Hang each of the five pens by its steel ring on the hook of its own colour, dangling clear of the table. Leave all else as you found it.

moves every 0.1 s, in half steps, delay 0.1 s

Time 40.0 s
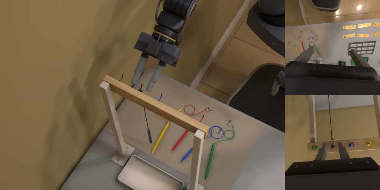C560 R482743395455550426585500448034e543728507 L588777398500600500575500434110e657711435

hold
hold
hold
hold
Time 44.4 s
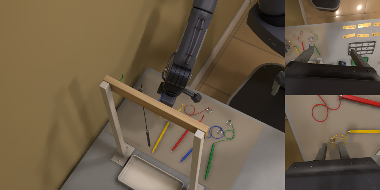C560 R497850439481598508463500407034e538746491 L588777398500600500575500434110e657711435

R496520506
R498520505
R499514503
R498508501
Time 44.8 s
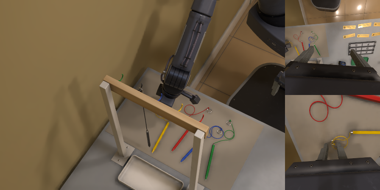C560 R496854440481598508463500407025e537749491 L588777398500600500575500434110e657711435

R499504503
R501502502
hold
hold
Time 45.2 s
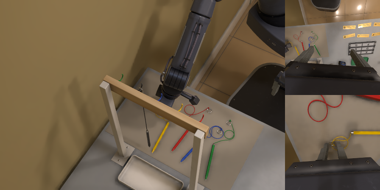C560 R496855440481598508463500407025e537749490 L588777398500600500575500434110e657711435

hold
R503498501500500500497
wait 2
R501498502
R501498502498500501497
hold
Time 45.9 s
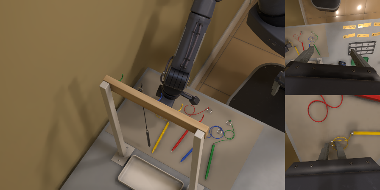C560 R496855440481598507463500407019e537749490 L588777398500600500575500434110e657711435

R501498502500500500497
hold
hold
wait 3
R501488502500500500496
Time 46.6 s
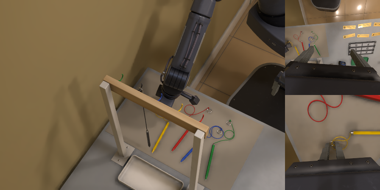C560 R496855440481598507463500407017e537749490 L588777398500600500575500434110e657711435

R502474499501498502500
R500454496503492505500
R498438492502486508500
R497422488503480512500
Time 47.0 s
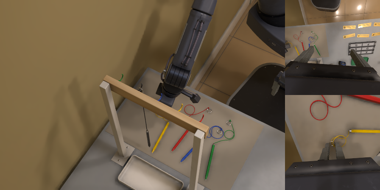C560 R496848439478597508467500405017e539744492 L588777398500600500575500434110e657711435

R494406483505474515500
R492398479503472516500e522458518
R491396478502470517500
R490394476502470517500
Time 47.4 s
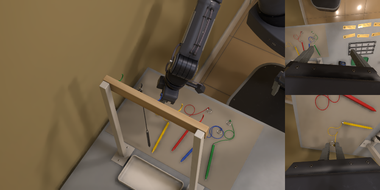C560 R494828435466594504486500401017e545734496 L588777398500600500575500434110e657711435

R490392471503470519500
R490394469500470518500
R491396469498470519500
R491396469498470519500
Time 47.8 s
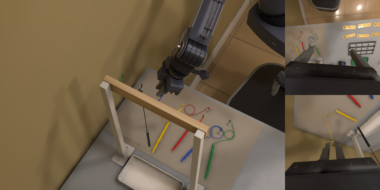C560 R492804428454589495510500400017e550727500 L588777397500600500575500434110e657711435

R492394466495468518500
R492396466494468516500
R492394466494470516500
R497396466493470517500
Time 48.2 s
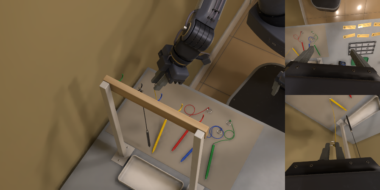C560 R490781420446582481533500406017e553722504 L588777398500600500575500434110e657711435

R500394464491468518500e500490518
R505396464491470518500e498494514
R508394463490470516500
R520398459489468514500
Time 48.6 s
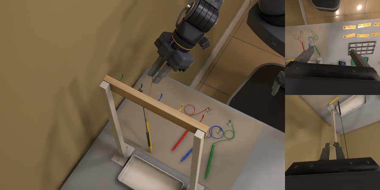C560 R490758412442573463555500416017e554720507 L588777398500600500575500434110e657711435

R528404457487468515500
R542412450486470513500
R554430447488472512500
R555452444487474511500
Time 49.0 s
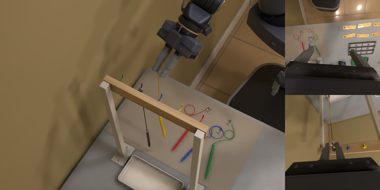C560 R497739402446563444572500431017e555719506 L588777398500600500575500434110e657711435

R552468443488476508500
R543484448490480507500
R533492453492482506500
R525496461493488504500
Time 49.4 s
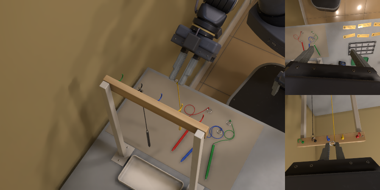C560 R507733389453555431583500444017e556721503 L588777397500600500575500434110e657711435

R515498468
R509498478
R505500487
R503500496
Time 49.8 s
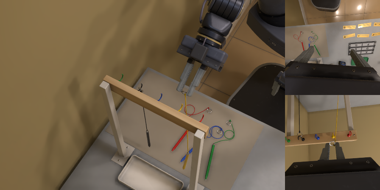C560 R510733382455553428585500447017e557723497 L588777397500600500575500434110e657711435

R503500501
hold
hold
hold
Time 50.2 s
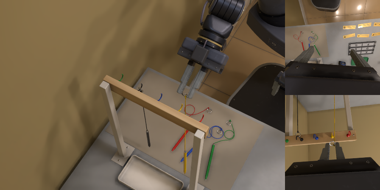C560 R510733382455553428585500447017e557723497 L588777398500600500575500434110e657711435

hold
hold
hold
hold
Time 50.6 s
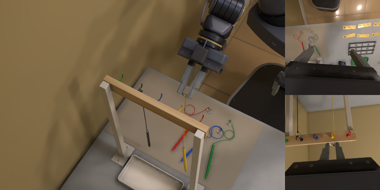C560 R510733382455553428585500447017e557723497 L588777397500600500575500434110e657711435

hold
hold
R499500498
R496504493
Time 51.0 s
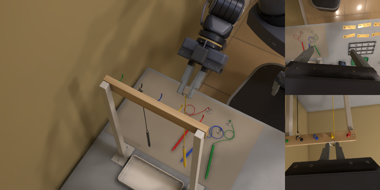C560 R510733382455553428585500447017e557723497 L588777397500600500575500434110e657711435

R496514491
R496522491
R495528494
R496528497
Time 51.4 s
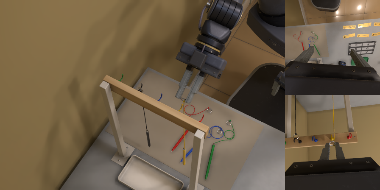C560 R509737379455553428585500447017e556725495 L588777397500600500575500434110e657711435

R499524498500498500500
R500518500
R501512502
R501508502
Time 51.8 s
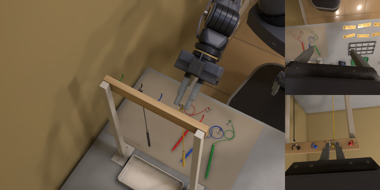C560 R508742379456553428585500448017e555725496 L588777397500600500575500434110e657711435

hold
hold
hold
hold
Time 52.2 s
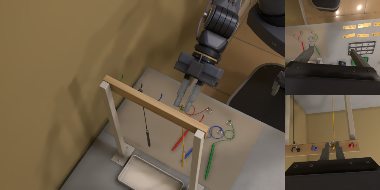C560 R508743378456553428585500448017e555725496 L588777397500600500575500434110e657711435

hold
hold
hold
R502498504500500500517
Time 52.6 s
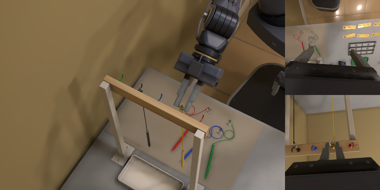C560 R508743378456553428585500448017e555725496 L588777397500600500575500434110e657711435

hold
hold
hold
hold
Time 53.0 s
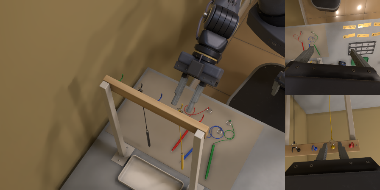C560 R508743379456553428585500448034e555725496 L588777397500600500575500434110e657711435

hold
hold
hold
hold
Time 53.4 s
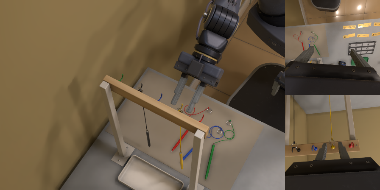C560 R508743379456553428585500448034e555725496 L588777397500600500575500434110e657711435

hold
hold
hold
hold
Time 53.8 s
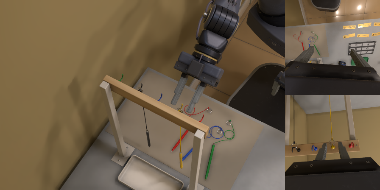C560 R508743379456553428585500448034e555725496 L588777397500600500575500434110e657711435

hold
hold
hold
hold
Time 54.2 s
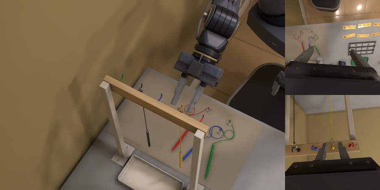C560 R508743379456553428585500448034e555725496 L588777397500600500575500434110e657711435

hold
hold
hold
hold
